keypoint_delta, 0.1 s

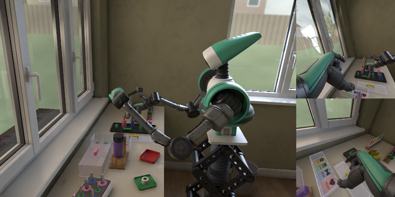R -83 627 1444, -43 86 -26, -52 0 85, 42, tips 15 8 124, 15 85 125, 6 44 74, -10 40 66, -21 39 59. L -115 411 1177, 15 71 69, 49 55 -68, 54, tips 15 0 125, 15 -94 125, 6 -44 74, -10 -40 66, -22 -39 60. Base. Camera 1563, 1 32 95, 100 -4 0

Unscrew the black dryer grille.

R500500500498499504502499496t500500500i501500500m500500500r499500500l500500500 L493510509499515472515514493t500500500i500500500m500500500r500500500l501500501 B500500500
